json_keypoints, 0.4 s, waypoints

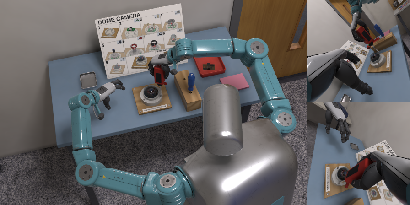R 592 -33 195, -1 2 -100, 89 46 0, 36, tips 10 22 124, 24 71 125, 7 74 125. L 622 178 153, 14 -35 -93, -34 86 -38, 90, tips 15 6 124, 24 -99 126, 7 -99 125. Base. Camera -343 524 1487, 51 -29 -81, -53 -85 -4
{"right": {"points": [592.7, -35.4, 314.7, 567.1, -46.2, 194.7, 616.7, -20.5, 194.8], "thumb": [10.3, 21.9, 123.8], "index": [24.3, 71.1, 125.0], "middle": [7.3, 74.5, 124.7]}, "left": {"points": [605.3, 220.3, 263.6, 603.3, 225.4, 131.6, 641.3, 130.7, 173.5], "thumb": [15.1, 6.0, 124.3], "index": [23.9, -99.2, 125.8], "middle": [6.7, -99.4, 125.3]}, "base": [0.0, 0.0, 0.000]}

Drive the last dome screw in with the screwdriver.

{"right": {"points": [594.5, -36.5, 314.0, 574.4, -44.3, 194.2, 610.9, -25.9, 193.8], "thumb": [24.6, 51.0, 114.5], "index": [22.1, 59.2, 122.1], "middle": [5.5, 58.4, 120.4]}, "left": {"points": [606.2, 220.0, 263.1, 604.1, 225.2, 131.1, 642.1, 130.3, 173.0], "thumb": [15.2, 6.1, 124.3], "index": [24.2, -99.9, 125.7], "middle": [6.6, -99.5, 125.3]}, "base": [-0.1, -0.1, 0.000]}
